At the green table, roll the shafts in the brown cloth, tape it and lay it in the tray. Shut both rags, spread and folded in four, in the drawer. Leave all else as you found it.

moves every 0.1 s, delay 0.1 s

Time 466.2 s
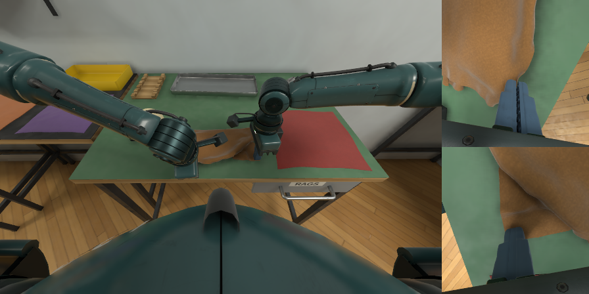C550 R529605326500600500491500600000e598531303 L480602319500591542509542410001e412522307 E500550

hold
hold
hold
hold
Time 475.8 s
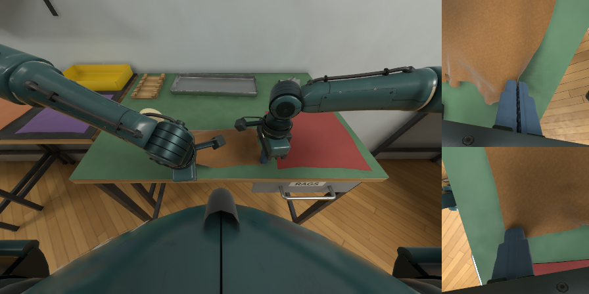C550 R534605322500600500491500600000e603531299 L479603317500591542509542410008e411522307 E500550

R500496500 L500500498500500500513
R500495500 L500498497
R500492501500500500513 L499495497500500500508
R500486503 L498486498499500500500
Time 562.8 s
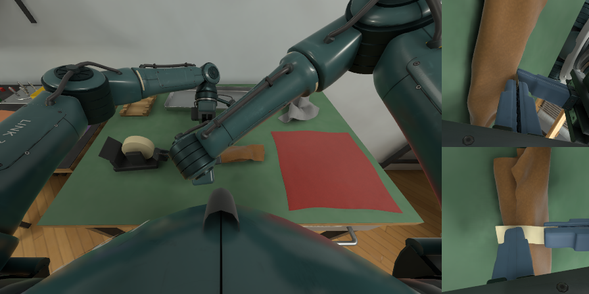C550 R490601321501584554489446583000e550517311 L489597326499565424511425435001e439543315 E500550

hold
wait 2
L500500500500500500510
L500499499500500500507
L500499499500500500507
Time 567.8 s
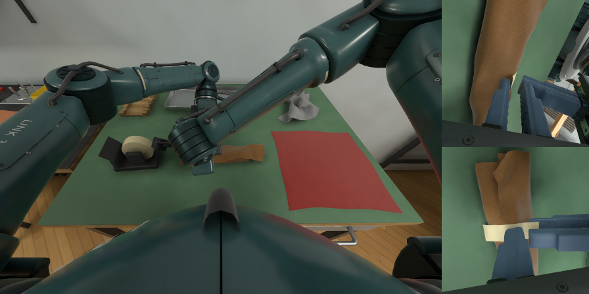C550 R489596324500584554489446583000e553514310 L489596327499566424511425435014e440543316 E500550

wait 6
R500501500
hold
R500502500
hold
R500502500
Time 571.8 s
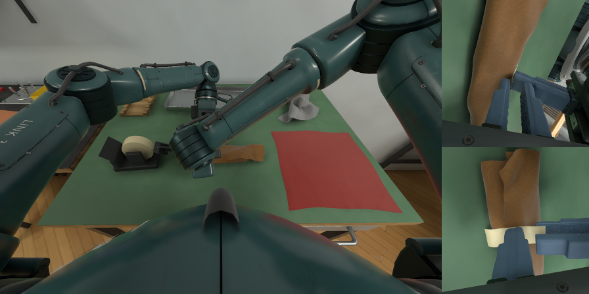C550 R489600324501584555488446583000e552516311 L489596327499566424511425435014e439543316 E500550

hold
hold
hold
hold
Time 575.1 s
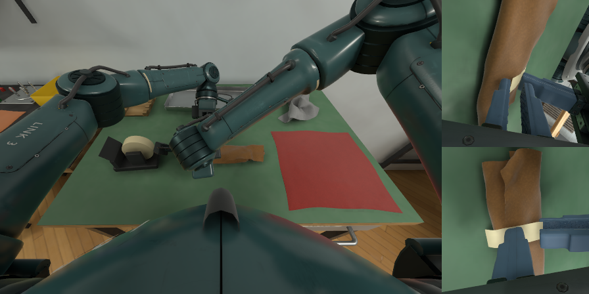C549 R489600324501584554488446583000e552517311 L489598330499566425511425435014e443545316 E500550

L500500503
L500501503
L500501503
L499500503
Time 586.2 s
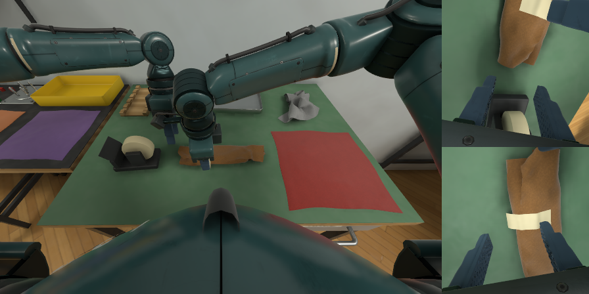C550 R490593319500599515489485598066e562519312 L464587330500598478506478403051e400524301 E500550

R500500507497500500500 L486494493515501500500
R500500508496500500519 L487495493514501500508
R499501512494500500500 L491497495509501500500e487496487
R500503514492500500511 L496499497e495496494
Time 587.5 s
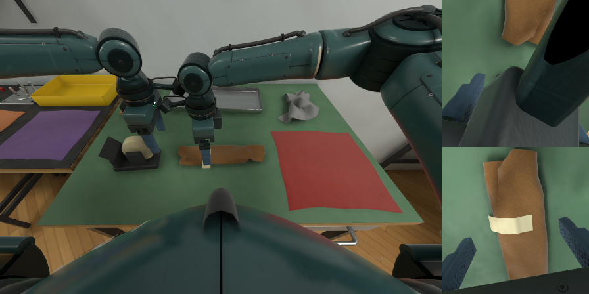C550 R490594327500600500489500599100e562525313 L458585326500600500504500400071e391521293 E500550

R499504500
R499508500
R500511500
R500512500500501500500
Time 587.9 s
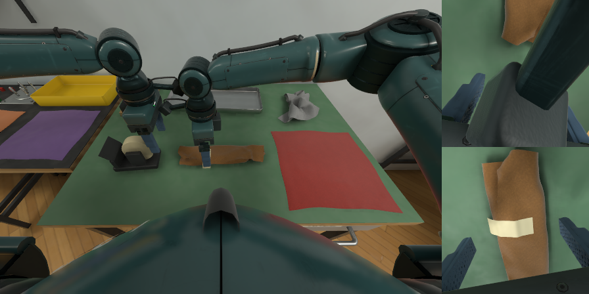C550 R490597327500600500489500599100e561526313 L458585326500600500504500400071e391521293 E500550

R500513500
R500512500
R500511500
R500509500e499500500
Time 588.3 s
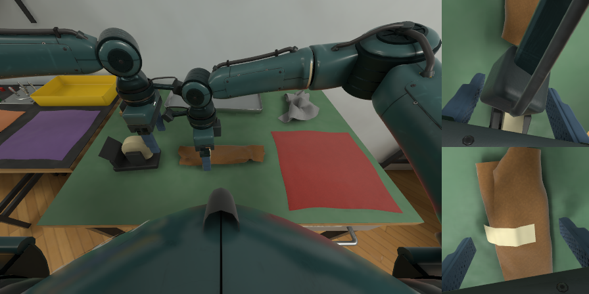C550 R489602327500600500490500600100e561529314 L458585326500600500504500400071e391521293 E500550

R500506500500501500500e498499500
hold
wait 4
R500501500
hold
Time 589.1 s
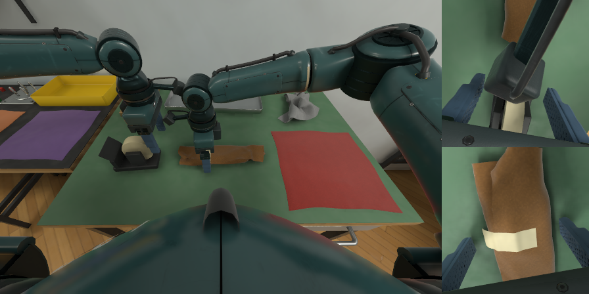C550 R489603327500600500491500600100e561529314 L458585326500600500504500400071e391521293 E500550

R500501500
R500501500
R500502500
hold
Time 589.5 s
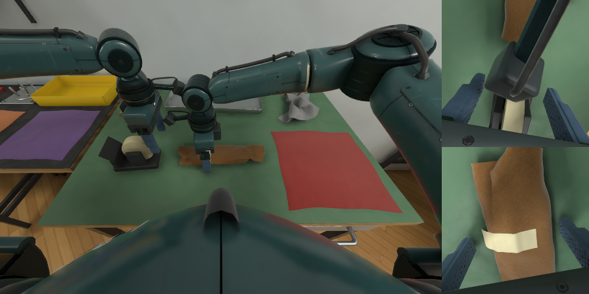C550 R489604327500600500491500600100e561530314 L458585326500600500504500400071e391521293 E500550

R500501500
R500501500
R500502500
hold
R500501500
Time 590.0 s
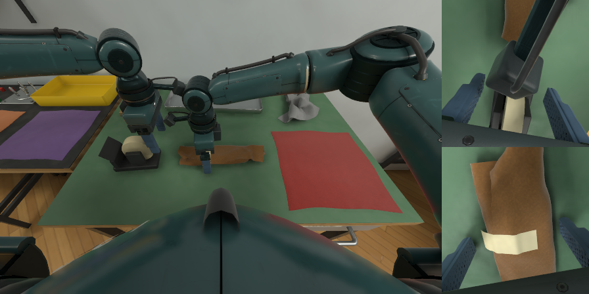C550 R490605327500600500491500600100e560530314 L458585326500600500504500400071e391521293 E500550

R499501500
hold
R500501500
hold
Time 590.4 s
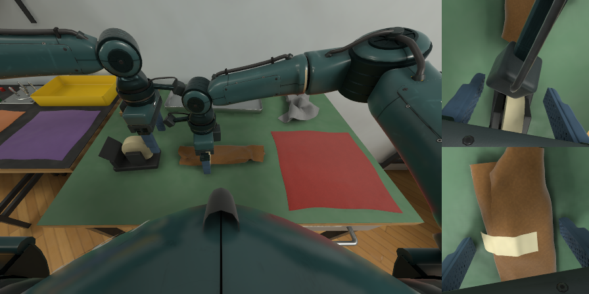C550 R489605327500600500491500600100e560530314 L458585326500600500504500400071e391521293 E500550

hold
hold
hold
R500500501500500500494
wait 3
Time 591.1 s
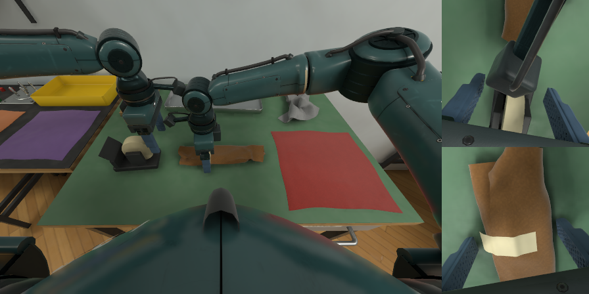C550 R489605327500600500491500600094e560530314 L458585326500600500504500400071e391521293 E500550

R500500500500500500495
hold
hold
hold
R500500500500500500495
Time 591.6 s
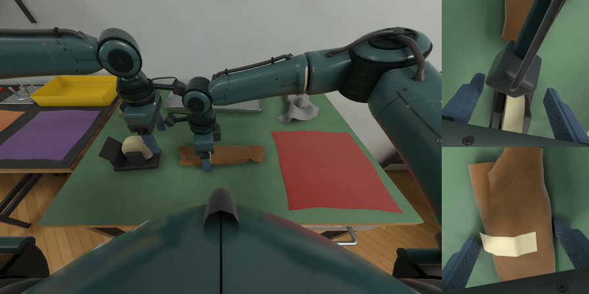C550 R489605327500600500491500600089e560530314 L458585326500600500504500400071e391521293 E500550

R500500501
hold
hold
R500500500500499500495
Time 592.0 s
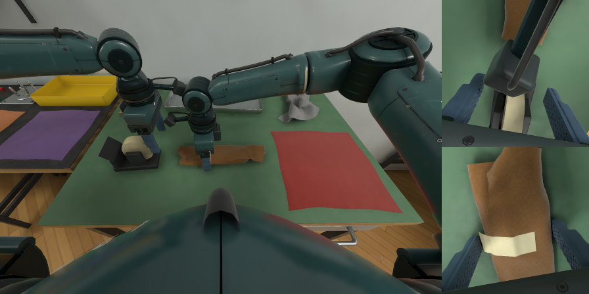C550 R489605327500600500491500600084e560530314 L458585326500600500504500400071e391521293 E500550

hold
R500500500500500500500
R500500500500500500495
hold
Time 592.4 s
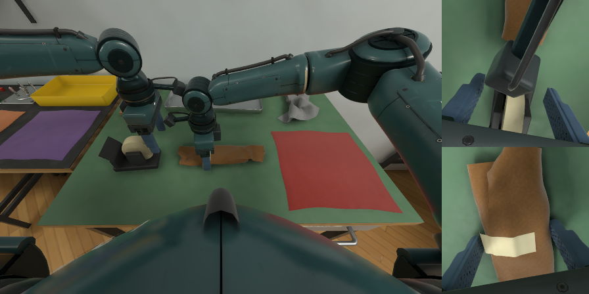C550 R489605327500600500490500600074e560530314 L458585326500600500504500400071e391521293 E500550

R500500501500500500496
hold
hold
R500500500500500500495
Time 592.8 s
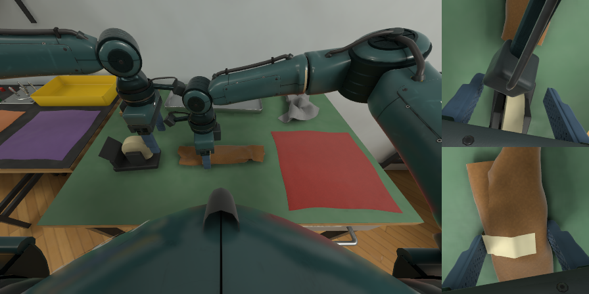C550 R489605328500600500490500600070e560530314 L458585326500600500504500400071e391521293 E500550

hold
R500500501500500500494
hold
hold
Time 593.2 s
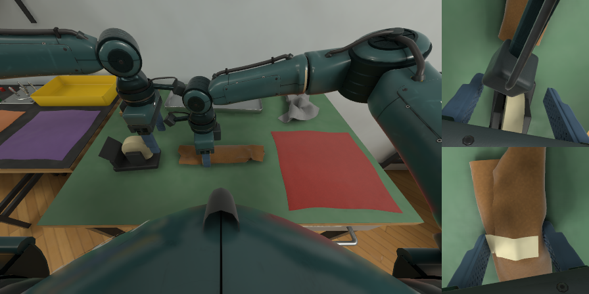C550 R489605328500600500490500600060e560530314 L458585326500600500504500400071e391521293 E500550

R500500501500500500496
hold
R500500500500500500497
hold
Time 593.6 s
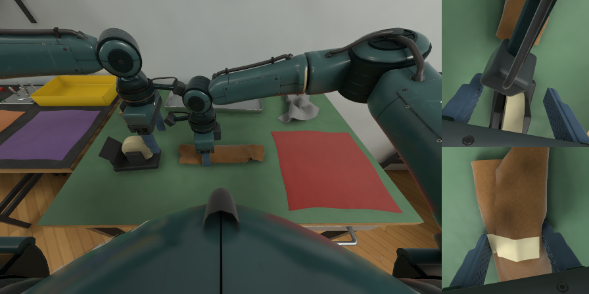C550 R489605328500600500491500600055e560531314 L458585326500600500504500400071e391521293 E500550

hold
hold
R500501501
hold
hold
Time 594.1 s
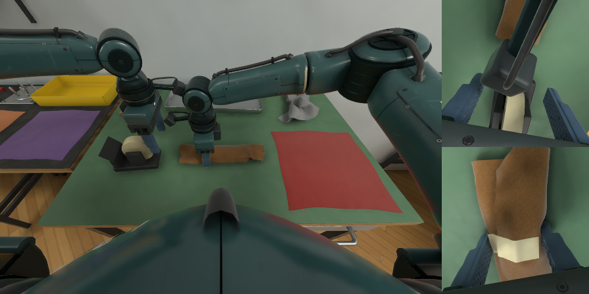C550 R489605328500600500491500600055e560531314 L458585326500600500504500400071e391521293 E500550

hold
hold
hold
hold
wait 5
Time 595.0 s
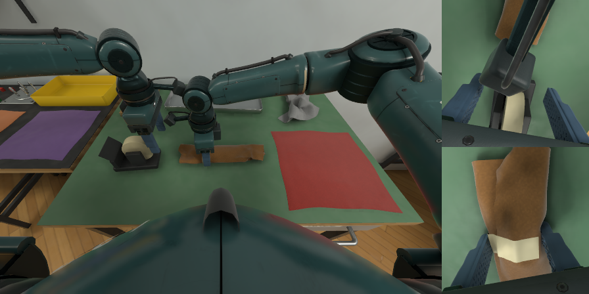C550 R489605328500600500491500600055e560531314 L458585326500600500504500400071e391521293 E500550

hold
hold
hold
hold
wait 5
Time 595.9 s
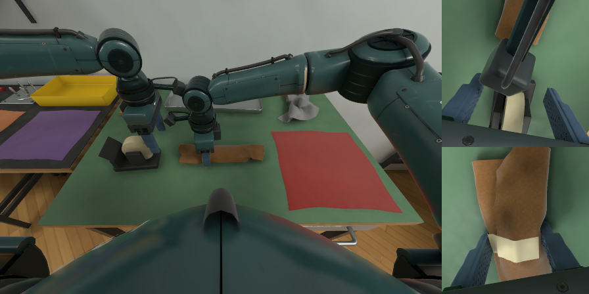C550 R489605328500600500491500600055e560531314 L458585326500600500504500400071e391521293 E500550

hold
hold
hold
hold
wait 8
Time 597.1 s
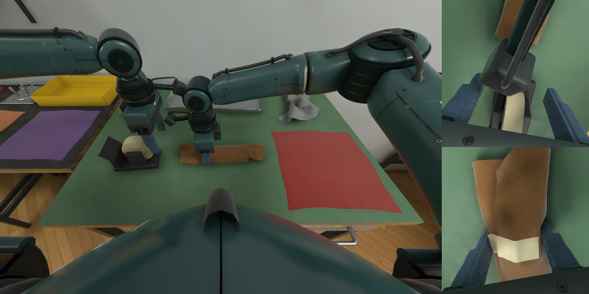C550 R489605328500600500491500600055e560531314 L458585326500600500504500400071e391521293 E500550

hold
hold
hold
hold
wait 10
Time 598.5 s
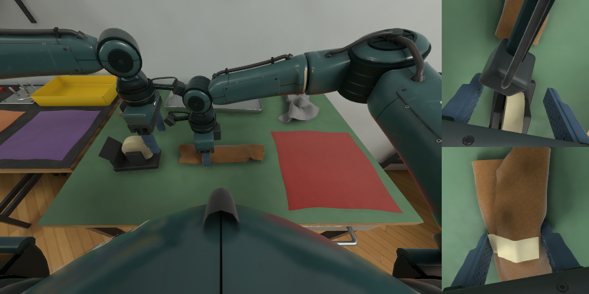C550 R489605328500600500491500600055e560531314 L458585326500600500504500400071e391521293 E500550

hold
hold
hold
hold
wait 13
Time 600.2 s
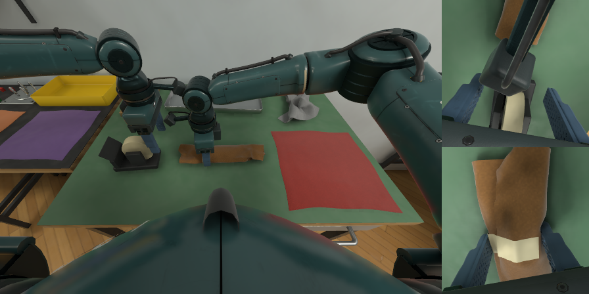C550 R489605328500600500491500600055e560531314 L458585326500600500504500400071e391521293 E500550

hold
hold
hold
hold
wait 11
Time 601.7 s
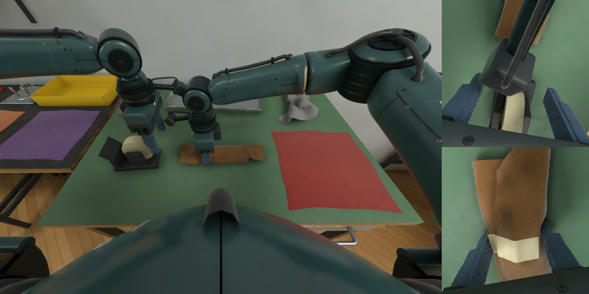C550 R489605328500600500491500600055e560531314 L458585326500600500504500400071e391521293 E500550

hold
hold
hold
hold
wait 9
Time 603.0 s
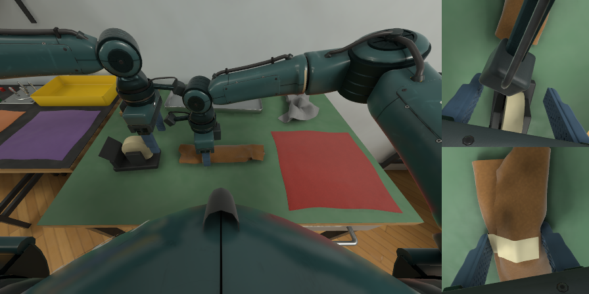C550 R489605328500600500491500600055e560531314 L458585326500600500504500400071e391521293 E500550

hold
R500500500500500500497
R500500500500500500496
R500500500500500500508
hold
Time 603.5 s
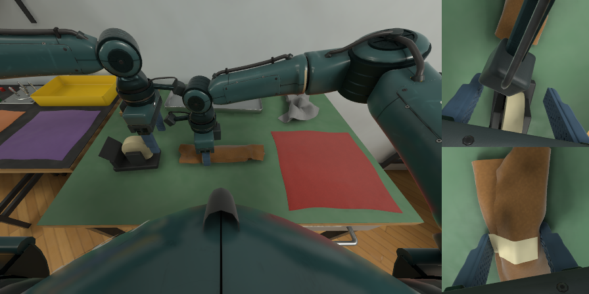C550 R489605328500600500491500600052e560531314 L458585326500600500504500400071e391521293 E500550

R499500500500500500497
hold
hold
R500500500
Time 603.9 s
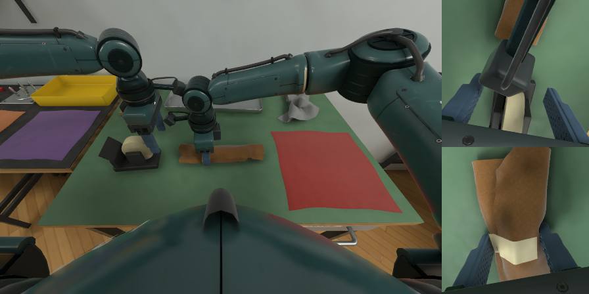C550 R489605328500600500491500600051e560531314 L458585326500600500504500400071e391521293 E500550

R500500500500499500497
hold
R500500500500500500497
hold
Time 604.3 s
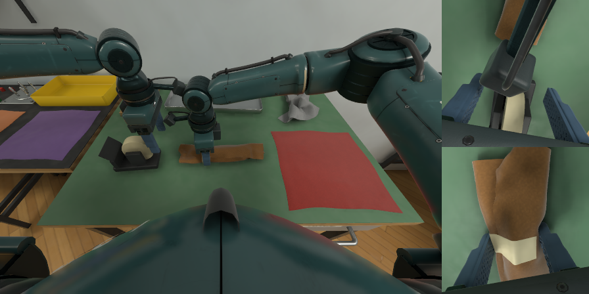C550 R489605328500600500490500600050e560531314 L458585326500600500504500400071e391521293 E500550

hold
hold
R500500501
hold
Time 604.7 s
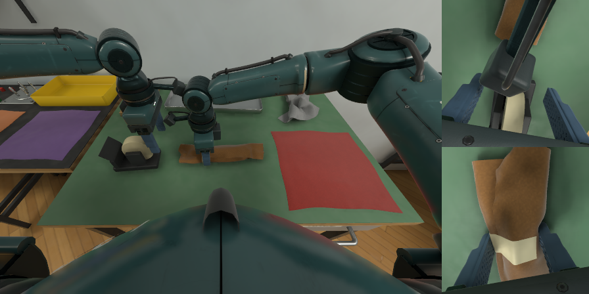C550 R489605328500600500491500600050e560531314 L458585326500600500504500400071e391521293 E500550

hold
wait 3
R500499500500500500497
hold
hold
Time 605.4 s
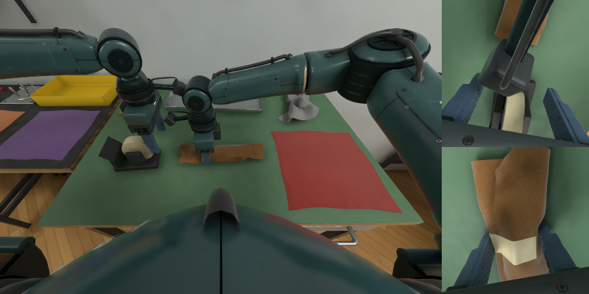C550 R489605328500600500491500600050e560531314 L458585326500600500504500400071e391521293 E500550

hold
hold
hold
R500500500
hold
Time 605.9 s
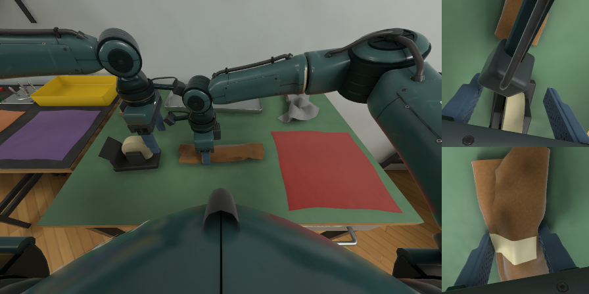C550 R489605328500600500491500600050e560531314 L458585326500600500504500400071e391521293 E500550

hold
hold
hold
hold
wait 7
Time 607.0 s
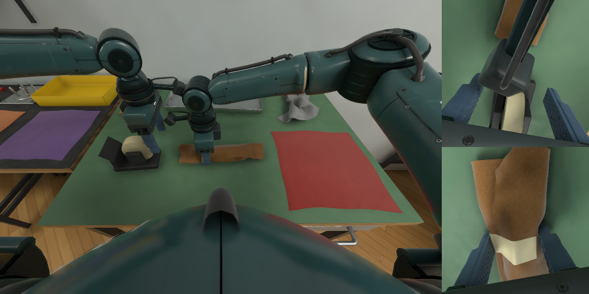C550 R489605328500600500491500600050e560531314 L458585326500600500504500400071e391521293 E500550

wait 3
R500500500500500500495
hold
hold
R500499500
R500499500500500500510
